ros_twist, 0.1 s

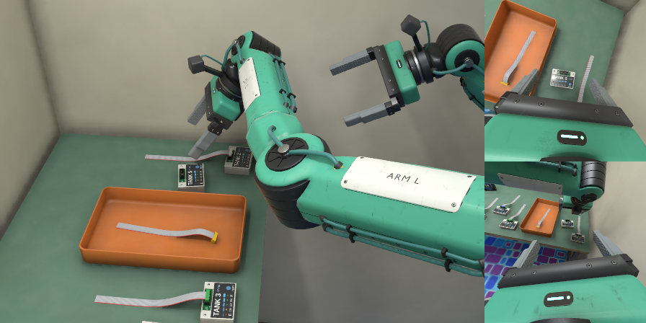R 622 25 248, 60 67 -44, 80 -51 31, 110. L 829 214 125, 32 47 -82, 82 -57 0, 105. Camera 83 722 788, 59 -50 -63, -64 -77 1

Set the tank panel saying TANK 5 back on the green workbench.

right_twist: {linear: {x: 0.000, y: 0.000, z: 0.000}, angular: {x: 0.00, y: 0.00, z: 0.00}}
right_gripper: {position: 0.110}
left_twist: {linear: {x: 0.002, y: -0.001, z: 0.010}, angular: {x: 0.00, y: 0.00, z: 0.00}}
left_gripper: {position: 0.105}
